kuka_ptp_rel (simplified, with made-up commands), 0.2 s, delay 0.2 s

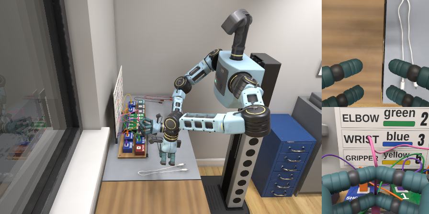R joints 52 1 -112 64 -41 -85 -146, 566 23 98, 99 0 12, 0 -100 2, 0, tips 19 -4 109, 19 6 109, -19 6 109, -19 -6 109. L joints 107 81 -121 112 -97 69 -58, 433 380 136, 12 0 -99, 0 -100 0, 27, tips 19 22 109, 19 -21 109, -19 -22 109, -19 21 109. Torso joints 739. Base. Camera 524 1174 854, -7 -87 -48, -100 6 4

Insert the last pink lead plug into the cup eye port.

R: PTP_REL {A1 -0.40, A2 -0.57, A3 -0.10, A4 -1.32, A5 -0.13, A6 0.37, A7 0.54}
L: GRIP(26.9)
